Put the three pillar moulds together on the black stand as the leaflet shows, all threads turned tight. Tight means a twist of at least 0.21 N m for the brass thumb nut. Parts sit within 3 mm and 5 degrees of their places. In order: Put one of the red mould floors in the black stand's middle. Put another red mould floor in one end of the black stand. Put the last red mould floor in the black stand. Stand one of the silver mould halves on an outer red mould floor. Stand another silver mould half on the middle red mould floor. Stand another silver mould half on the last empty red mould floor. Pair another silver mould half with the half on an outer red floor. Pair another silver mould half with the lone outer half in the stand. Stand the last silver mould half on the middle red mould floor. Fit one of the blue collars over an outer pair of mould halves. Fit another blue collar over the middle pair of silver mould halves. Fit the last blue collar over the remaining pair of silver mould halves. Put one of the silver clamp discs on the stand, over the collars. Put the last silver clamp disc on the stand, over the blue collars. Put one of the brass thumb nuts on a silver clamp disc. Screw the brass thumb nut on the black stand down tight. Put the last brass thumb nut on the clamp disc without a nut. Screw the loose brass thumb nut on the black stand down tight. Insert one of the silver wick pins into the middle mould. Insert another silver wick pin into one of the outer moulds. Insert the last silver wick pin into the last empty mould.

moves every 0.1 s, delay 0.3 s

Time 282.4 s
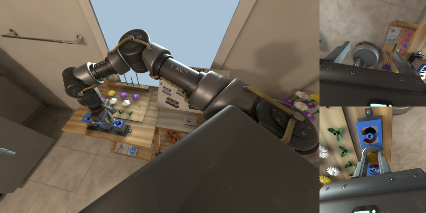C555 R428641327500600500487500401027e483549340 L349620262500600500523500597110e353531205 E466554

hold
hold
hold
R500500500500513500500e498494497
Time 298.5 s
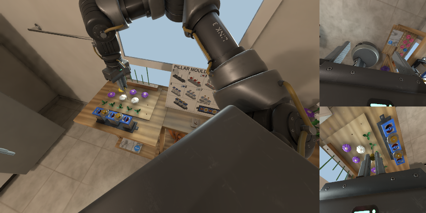C555 R449602349500600500448500414012e509517351 L349619262500600500523500597110e352531205 E466554

R467532481
R481527490
R493518497
R499508500
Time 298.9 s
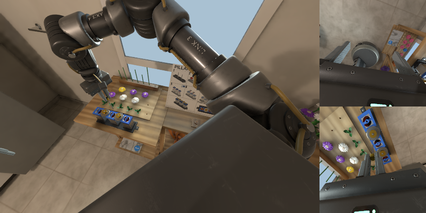C555 R430613339501600500448500415012e490525341 L350620262500600500523500597110e353531205 E466554

hold
hold
hold
R500500500
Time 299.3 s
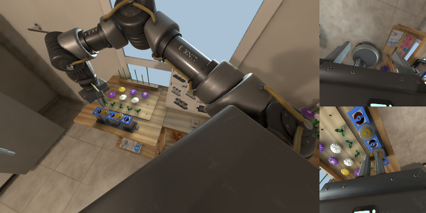C555 R428617337500600500448500415012e487529339 L349619262500600500523500597110e353531205 E466554

R500502500
R500503500
R500504500
R500504500
